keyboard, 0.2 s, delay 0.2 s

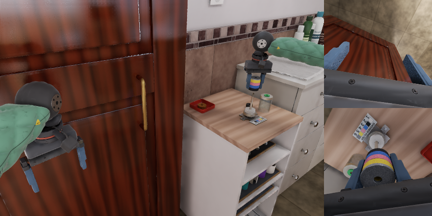R 438 428 1022, -1 100 1, -100 -1 2, 48. L -266 424 439, 0 100 0, -76 0 -65, 110. Base. Camera 596, -1 47 88, 100 1 0

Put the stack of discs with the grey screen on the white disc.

R> f1 x4
